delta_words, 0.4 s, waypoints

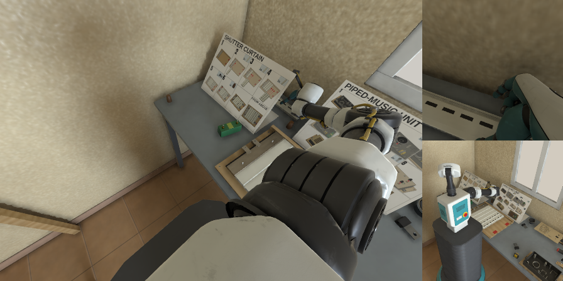R 416 605 678, -31 87 39, 80 1 60, 50, tips 15 2 125, 15 91 126, 6 43 75, -10 40 66, -21 39 60. Base. Head -42 54. Camera 1432, 2 83 56, 100 -2 0

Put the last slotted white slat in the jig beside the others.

R left 2 down 2 near 1 open 1t500500500i500500500m500500500r500500500l500500500 B500500500
